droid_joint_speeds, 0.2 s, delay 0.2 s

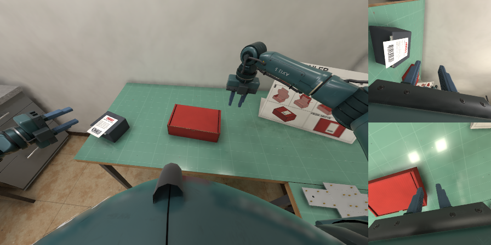R joints 76 42 -74 79 -101 95 -126, 542 -269 163, -1 0 -100, -33 -94 0, 30. L joints 63 92 -94 104 33 26 132, 482 381 196, 81 -55 -21, 17 -12 98, 43. Torso joints 425. Base. Head -5 49. Camera 107 -7 550, 66 -5 -75, -8 -100 0

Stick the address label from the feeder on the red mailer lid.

[0.00, -0.01, 0.00, -0.01, 0.00, 0.00, 0.00, 0.72, 0.00, 0.00, 0.00, -0.01, 0.00, 0.00, 0.00, 0.61, 0.000, -0.032, -0.038, 0.14, 0.00, 0.00]
